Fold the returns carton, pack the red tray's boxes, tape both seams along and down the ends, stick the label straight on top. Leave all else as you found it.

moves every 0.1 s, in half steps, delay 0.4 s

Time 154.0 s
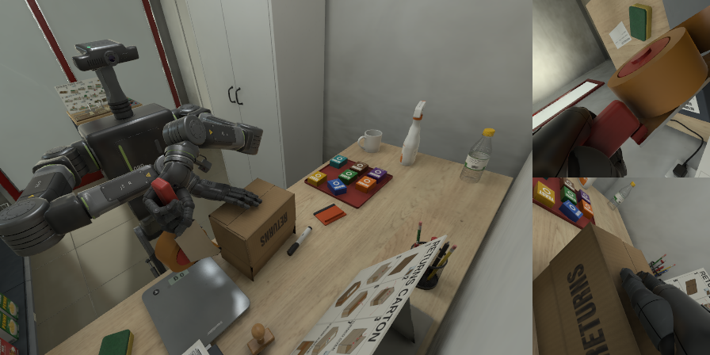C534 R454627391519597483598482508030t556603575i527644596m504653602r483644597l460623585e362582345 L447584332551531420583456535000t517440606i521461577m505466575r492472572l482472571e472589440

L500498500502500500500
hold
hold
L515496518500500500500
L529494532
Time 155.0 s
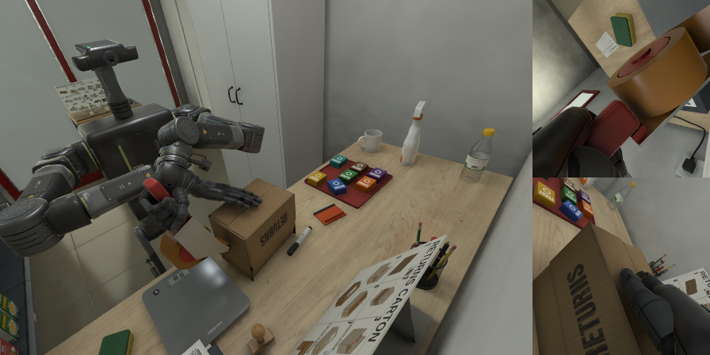C534 R454627391519597483598482508030t556603575i527644596m504654602r483644597l460623585e362582345 L448584337551524417578446533000t517440606i521461577m505466575r492472572l482472571e475589443

hold
Rm500492508
L505490503
Ri498474520 L504470501
L504450501
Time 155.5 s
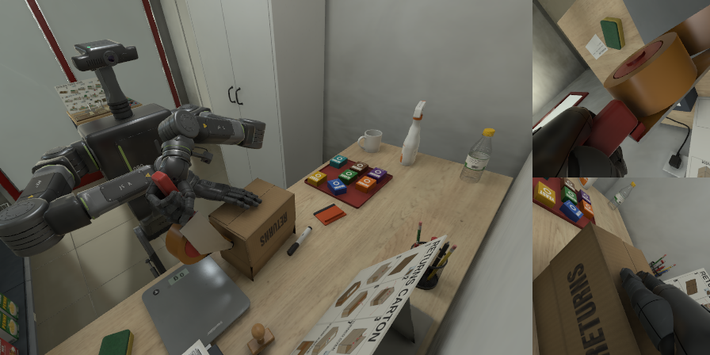C534 R454627391519597483598482508031t556603575i527644596m505654601r483644597l460623585e362582345 L450583339555525420575442533000t517439607i521460577m505466575r492473572l482473571e475586444

Rm501492508 L504442501
L507442507504502497500
L512448514497504505500
L515452522489504510500
L517454524488506514500e520500526
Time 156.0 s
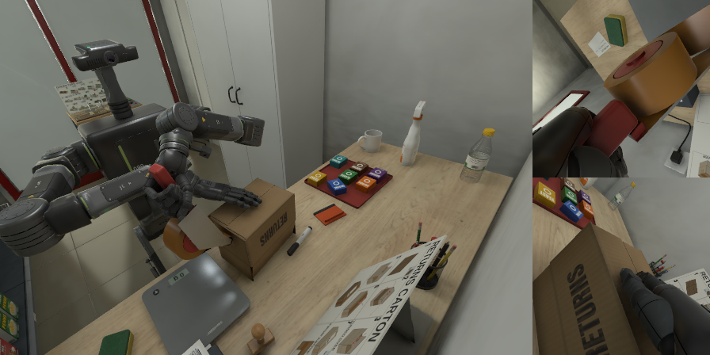C534 R454627391519597483598482508030t556603575i527643597m504653602r483644597l460623585e362582345 L450576339555525421575442533000t517439607i521460577m505466575r492473572l482473571e474582442

L523458531484506516500e528510539
Rm501492508 L539470549480504519500e541528561
Ri499475520 L546488556480500517500t507475479
Ri499476519 L538508543486500514500
L527510533491500509500
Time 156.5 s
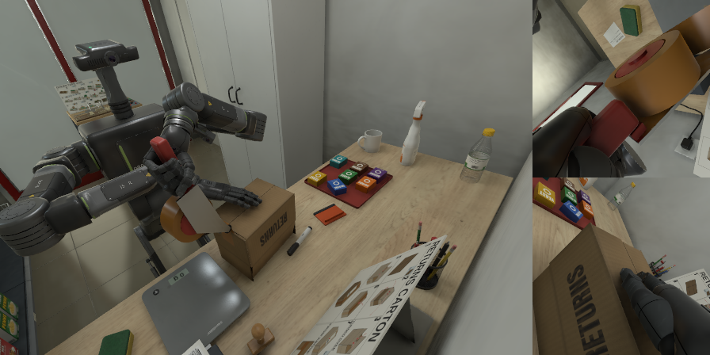C534 R454627391519597483598482508030t556603575i526643597m504653602r483644597l460623585e362583345 L453565343550522416580452536000t517439607i521460577m505467575r492473572l482473571e478581447

L529504534493500507500
Rm502492508 L539500547493500507500t508474478
L550498558491500509500
L543498549493500509500
L524500527495500505500
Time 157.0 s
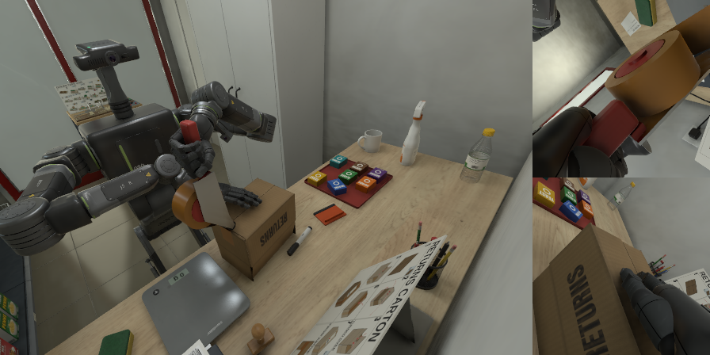C534 R454627391519597483598482508030t556603575i526643597m504653602r483644597l460623585e362582345 L462564354548516414585466541000t517439608i521460577m505467575r492473572l482473571e485589460

hold
hold
Ri500476519
R491526495
R500496500m502492509
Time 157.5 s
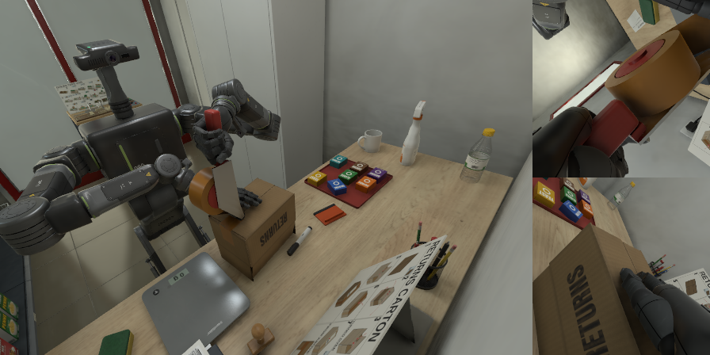C534 R454627391519597483598482507030t556603575i526643597m504653602r483644597l460623585e361582345 L469563364547514413586472542000t518439608i521460577m505467575r492473572l482473571e489593470

R507464507497502519500i499477519e533452518
R504452512498500516500m501494507
R488460518i499484511m500501499
R457474536499500508500i500495503m499505495
R431490556i500505497m499505494
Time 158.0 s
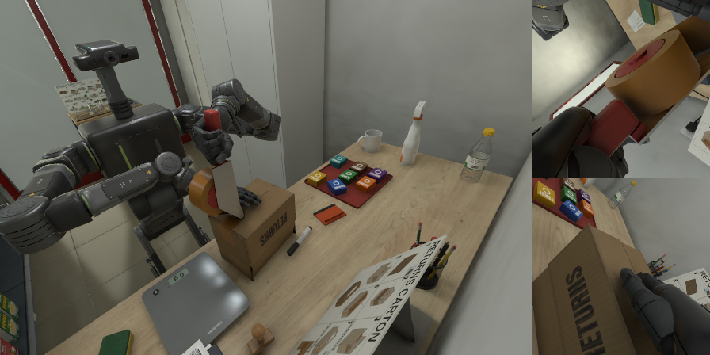C534 R455624392516597482599485507023t556603575i527635605m506647609r483644597l460623585e363579346 L469563363547515413586472542000t518439608i521460577m505467575r492473572l482473571e488593470

R427506559i501519486m499505494
R442522544i501518486e498500498 L501500504
R465534523i501514487 L521500519493500505500
R479540507i500506493 L542500539487498510500
R487542496 L554502553484498512500
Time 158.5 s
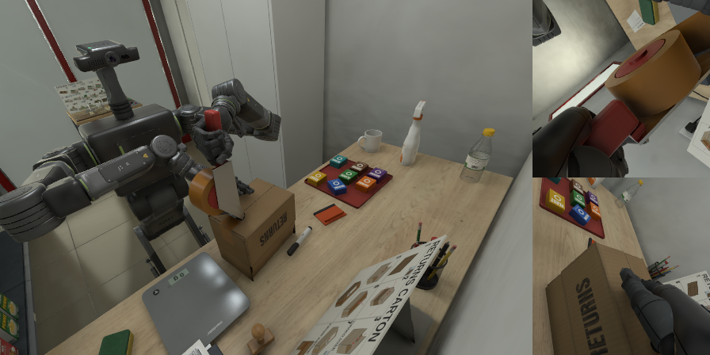C534 R446619401511598482599490507022t556603575i526629610m505651604r483644597l460623585e364574347 L469563363547515413586472542000t518439608i521460577m505467575r492473572l482473571e489593470

R491538491 L551502560483500510500
R491532493 L549502560483500510500
Ri501497504m500497504 L549504560483500510500
Ri501494508m501496505r500501500 L550506558485500510500
Ri501493509m501495507 L551506560485500510500
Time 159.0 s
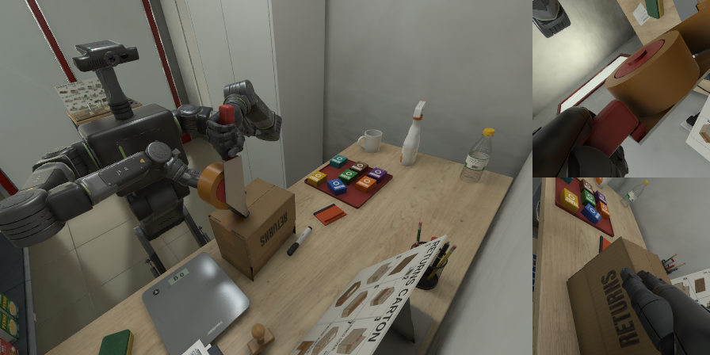C534 R441627403513597482599488507034t555604575i526647592m504657597r483644597l460623585e363578346 L478563371547511413587482545000t518439608i521460577m505467575r492473572l482473571e490598481

Ri501491511m501494508r500499502 L551508560485500510500
Ri501490512m501493509r500499501 L549508560485500510500
Ri501490512m501492510r500498502 L551510560485500510500e486524573
Ri501490512m501492510 L548510558485500508500
Ri501489513m501491511 L548512558487500508500
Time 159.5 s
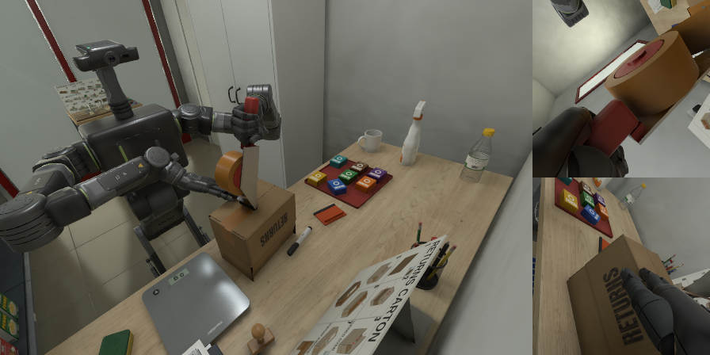C534 R440628403515597482599486508035t555604575i526649590m504659595r482646596l460623585e362580345 L489564386547505412589496546000t518439608i521460577m505467575r492473572l482473571e490606498

Ri501490511m502490512 L548514558487500508500
Ri501489512m502489512 L550516558487500510500
Ri501489512m502489513 L550516556487498508500
Ri501489512m501488513r500500499 L548518556487498508500
Ri501488512m501488513 L548518554487500508500
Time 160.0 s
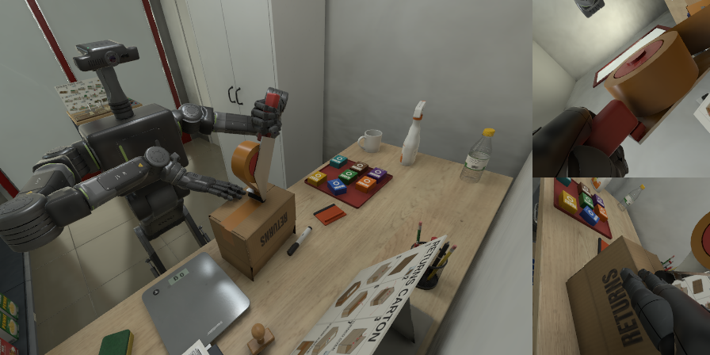C534 R441628403516597482599485508034t555604575i527647592m504657597r482645598l460623585e361580345 L501566400546499411588511546000t518439608i521460577m505467575r492473572l482473571e486612512

Ri500488513m501489512 L548520554487500508500e472544516
Ri499488512m501488512r500501500 L548520552487500508500e473540512
Ri498488512m502488512 L546520552489498508500e475536510
Rm502487513 L548522554487500508500e476538503
Rm503486513 L557524565482500513500e473544498
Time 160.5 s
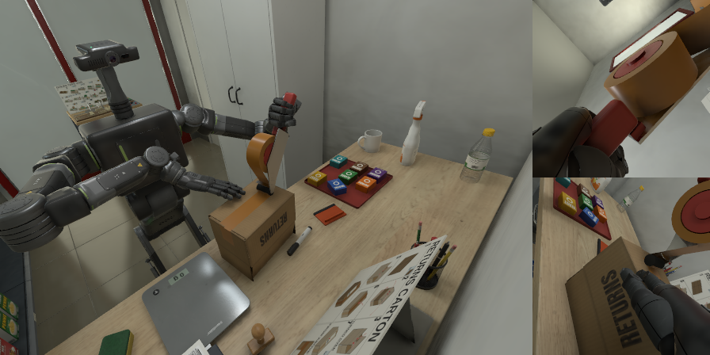C534 R440627403517597482598484508032t555604575i529644595m504656599r482644597l460623585e361580345 L512569414547493412586526544000t518439608i521460577m505467575r492473572l482473571e480622518

Ri497490510m503486514 L567530575476500517500e468550490
Ri496490510m503485514 L563546572472498520500e461556481
Ri496491509m504485514 L548558556472498520500e458560474
Ri496491509m504485514 L528560530475498522500e456562460
Ri495492508m504485514 L514552512476500519500e459558451
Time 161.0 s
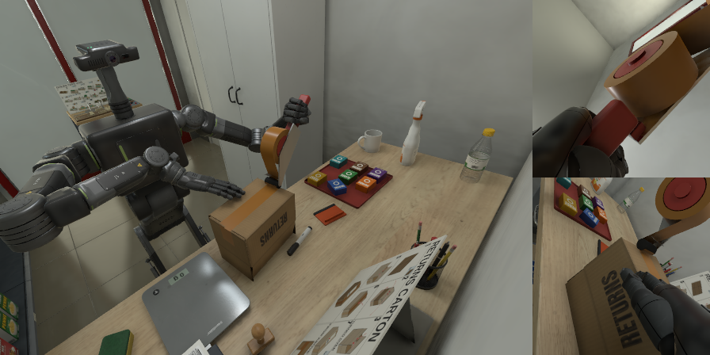C534 R440627403517597482598484509030t555604575i529642598m503655600r482645597l460623585e361580345 L525574429549485414582542539000t518439608i521460577m505467575r492473572l482473571e473632518

Ri495492508m505485515 L497528494482500515500
L490510485487500510500
Ri494492507 L490494485493500505500
Rm506484515
Ri494493507 L497496494
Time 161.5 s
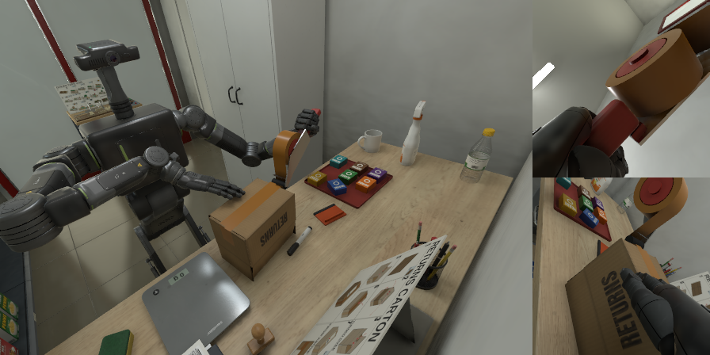C534 R441627403517597482598484509030t555604575i529642599m503654600r482645598l460623585e361580345 L532587437552476418574560529000t518439608i521460577m505467575r492473572l482472571e464645510

Ri494494506m506483516
Rm507483515
Ri493495505m507483516 L497492494
L495486491
Rm508483516 L494482489
Ri492495504m508482516
R495520493i492496504m508482517
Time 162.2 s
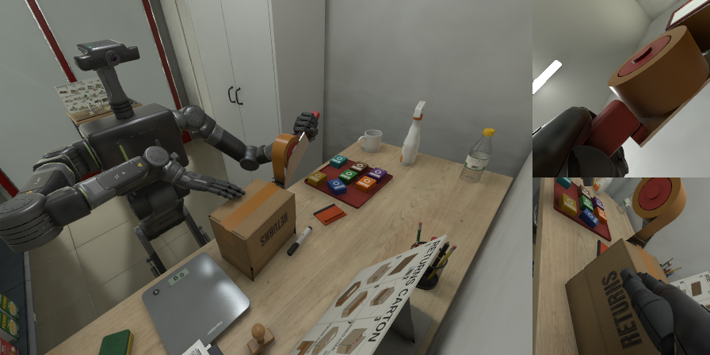C534 R441627403518597482598484509030t555604575i528642599m503654601r482645598l460623585e361580345 L530587436551474418574561528000t518439608i521460577m505467575r492472572l482472571e463646508

Rm508481517
Rm509481517
Ri492496504 L497494494
Ri492496503m509480518 L490482483
Ri492497503 L484468472
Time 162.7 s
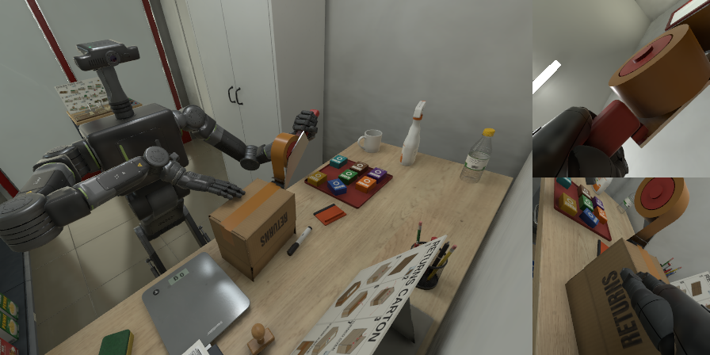C534 R441627403517597482598484509030t555604575i528642598m503655600r482645598l460623585e361580345 L530585435551475418575561528000t518439608i521460577m505467575r492472572l482472572e464646508

Rm510479518 L479460465
Ri492497503 L479460463
Ri492498502m511479518 L477458463
Rm512479518 L477458463e507496489
Ri493499501 L477458463e507496489
L479460465e507496489
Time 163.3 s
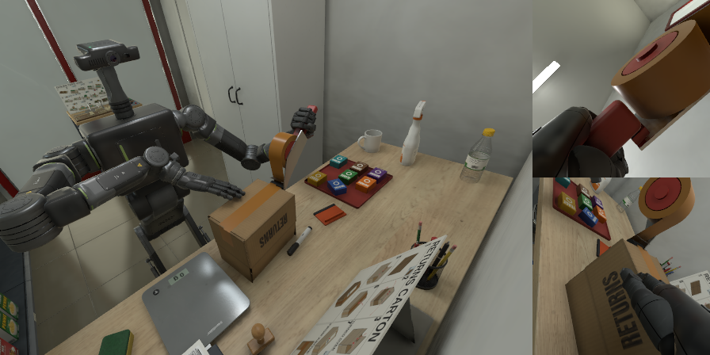C534 R441627403518597482598484508030t555604575i527642599m502654601r482645598l460623585e361580345 L527579430551475418575560528000t518439608i521460577m505467575r491471573l481472572e465645506

Rm513479518 L484472474e500502488
Ri494499500m514478518 L490484485e495508491
Rm515478518 Le489514491
Ri495500499
Rm516478518
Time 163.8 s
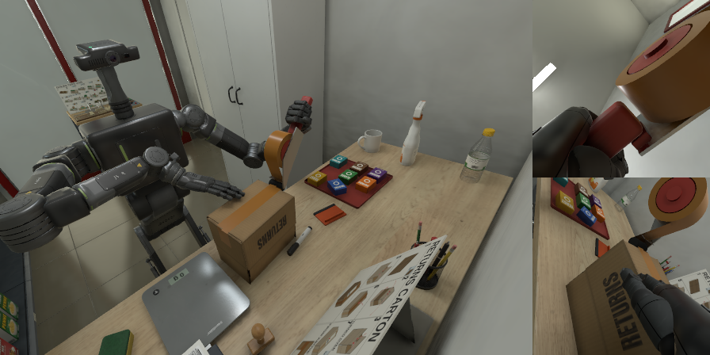C534 R440627402518597482598483507029t555604575i525641599m501654601r482645598l460623585e361580345 L523571424550475417576559528000t519439608i521460577m504467575r491471573l481471573e469641505

hold
L502498500497500505500
Ri495500500m516478518 L502498500
Rm517477518 L504500499
L502498500
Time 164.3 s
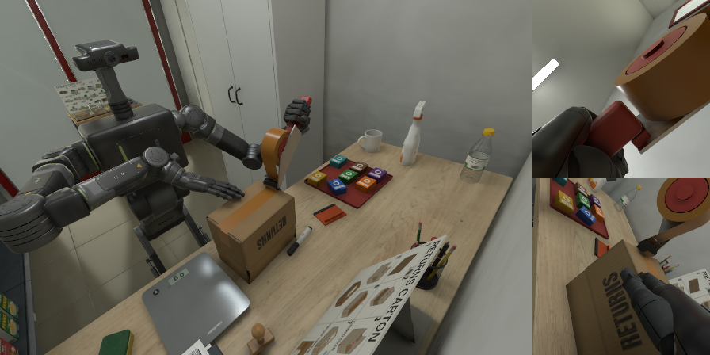C534 R440627402518597481598483507029t555604575i526641599m502654601r482645598l460623585e361580345 L522571423552474418574562527000t519439608i521460577m504467575r491471572l481471572e468643504

Ri495501499
hold
Ri495502498m517477517
L506504511497500505500
Ri495503497 L521518537487500508500e481518497
Ri495503496m517476518 L537534565477500511500e470530490
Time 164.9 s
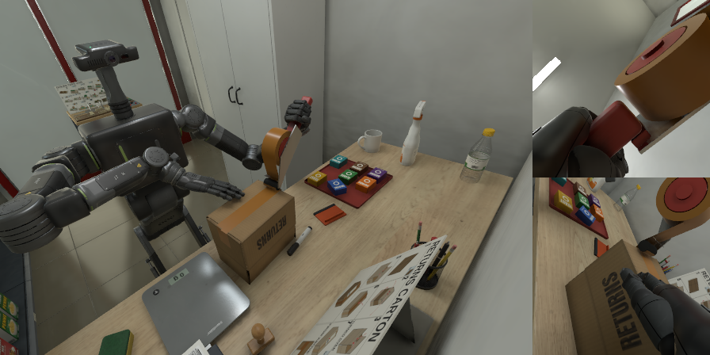C534 R440627402518597482598483506029t555604575i526642599m503654602r482645598l460623585e361580345 L523571423552474419573563527000t519439608i521460577m504467575r491471572l481471572e468643504

Ri494503496 L545542579474502514500
Ri494503496 L540540569477502511500e474524473
Rm517475519 L524528539491500505500e487512478
Rm515475519 L507522509e491508481
Ri503499502m513475519 L502530500495500507500
Ri502498502m512476519 L502536500488500512500
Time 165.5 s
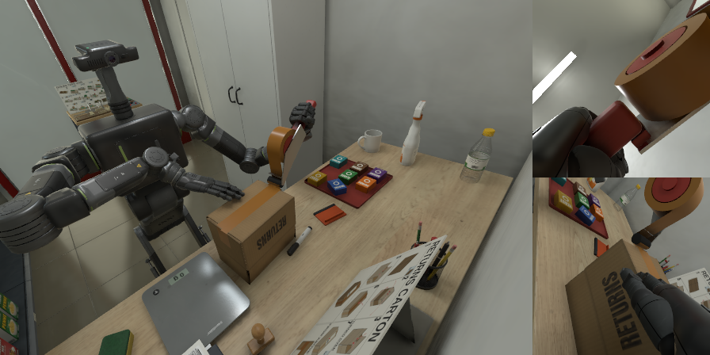C534 R440627402518597482598483506030t555604575i526643597m504653601r482645598l460623585e361580345 L529577435553466422570570517000t519439608i521460577m504467575r491471572l481471572e462649501

Ri504498502m511477518 L495524495486500512500
Ri503499501m511478517 L490504487489500508500
Ri503499501
Ri502499501m510479517 L497496494497500505500
Ri502499502
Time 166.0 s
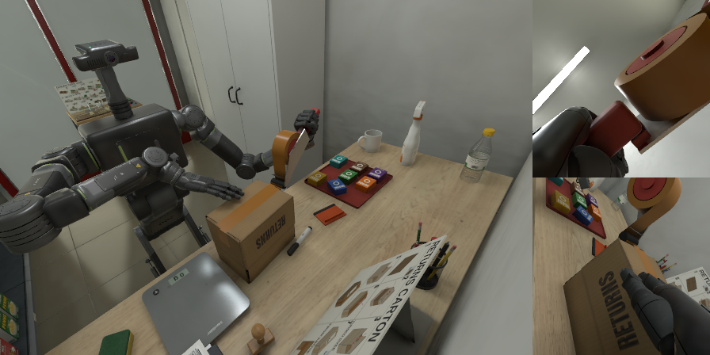C534 R440627401518597482598482505030t555604575i524644596m509652603r482645598l460623585e361580345 L532585439554463425567573513000t519439608i521460577m504467575r491471572l481471572e457653496

Ri502499502m509479517
Rm508479517
Ri501500500 L497500492
Ri501499500m507480516 L492500487
Rm507480516 L490500487
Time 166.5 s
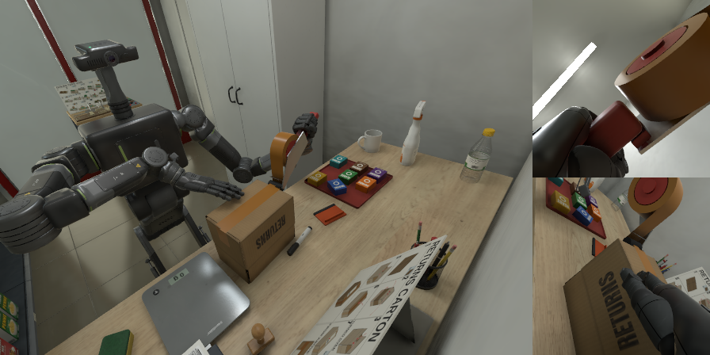C534 R440627402518597482598482505030t555604575i527644596m508653603r482645598l460623585e361580345 L530585437555462426566574510000t519439608i521460577m504467575r491471572l481471572e456653494

Ri501500500m507481516
Ri500498502m507481516
Rm507482515 L497498492
Ri499498502
L497504492
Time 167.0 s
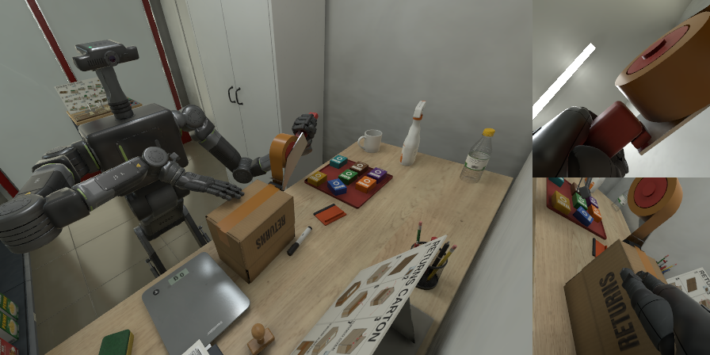C534 R441627402518597482598482505030t555604575i528644596m506652603r482645598l460623585e361580345 L529585436554462425567574511000t519439608i521460577m504467575r491471572l481471572e456654494

L497522492
Rm509482515 L497540492
Ri499499501 L497550494
Rm509483515 L504544501e479512479
L521532521e494504485
Ri499499502 L533510536497498506500
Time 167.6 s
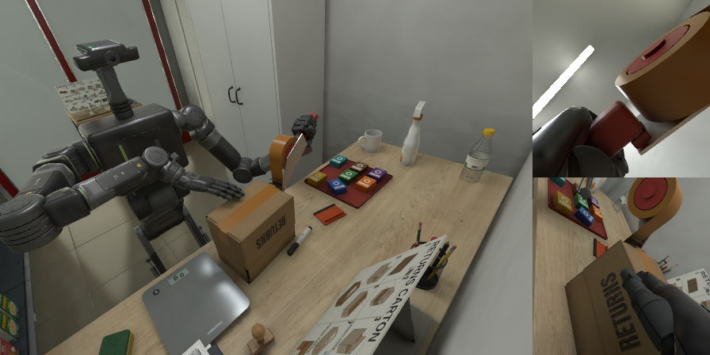C534 R440627402518597482598483506030t555604575i527643597m504653603r482645598l460623585e361580345 L529588436554462425567573511000t519439608i521460577m504467575r491471572l481471572e454654493

Ri499498503 L538486541506498501500
Ri499498503 L534466538514498496500
L531456536519498491500
Ri499499502 L529452532517498492500
Ri499499501 L526446531515498494500
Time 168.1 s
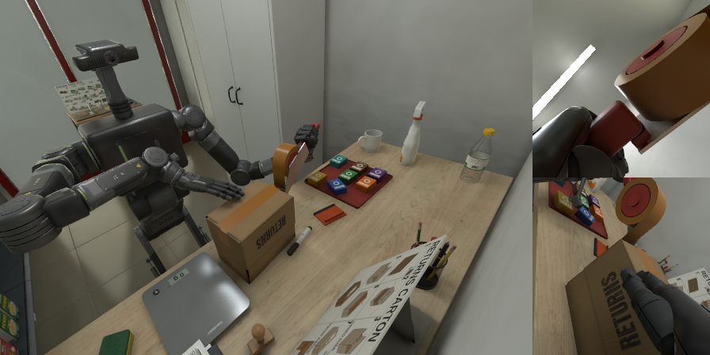C534 R440627402518597482598483506031t555604575i527644596m504654601r482645598l460623585e361580345 L533595440554462425566574510000t519439608i521460577m504467575r491471572l481471572e455654493

L526444529512498496500
Ri499498503m510481516 L526442531509500495500
Ri499499501 L524450525507500495500
L514468514e523472521
Ri499499500 Le508490513
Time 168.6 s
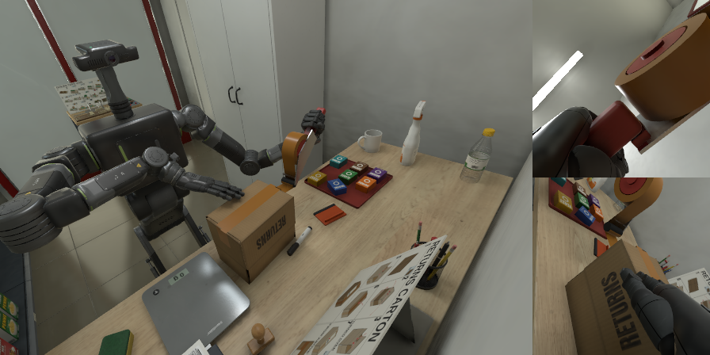C534 R440627402518597482598483506030t555604575i527644597m504654602r482645598l460623585e361580345 L540584449552469421572566522000t519439608i521460577m504467575r491471572l481471572e467645502

Rm510482515
Ri499498501
Ri499498502m510482515 L500498498500500502500
Ri499497503
R498514502 L503494492505498505500
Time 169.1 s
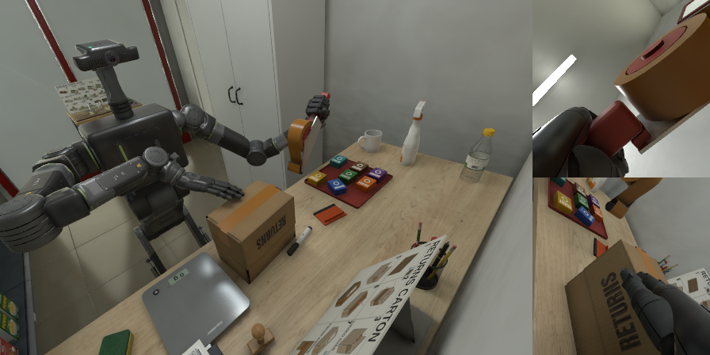C534 R441627402518597482598483506030t555604575i527644596m504653602r482645598l460623585e361580345 L543578453551470419574563524000t519439608i521460577m504467575r491471572l481471572e472639506

R502498502m510482516 L513486474512492514500
R504478501 L523480459521488523500
R498458500i500498502m510483514 L529480449526484529500
R503442495504496512500i501501500m507486511 L533484449526484529500
R528426486511492507500m505490507e494462503 L535490449524482529500
